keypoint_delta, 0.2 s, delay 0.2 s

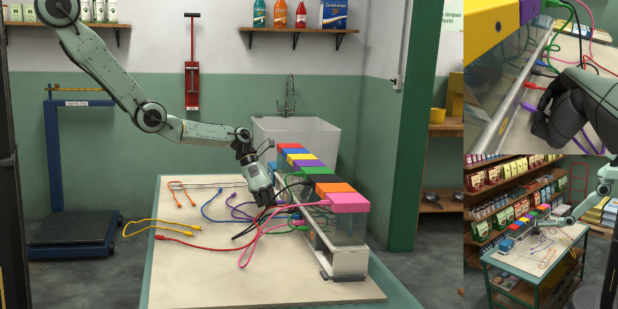R 155 551 1499, 39 91 12, 7 10 -99, 0, tips 23 42 129, 26 61 131, 8 53 85, -14 49 75. Base. Camera 595, 0 24 97, 100 -2 0

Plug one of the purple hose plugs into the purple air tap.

R511499500499501501499501501t499506497i501494496m500500500r500500500 B500500500
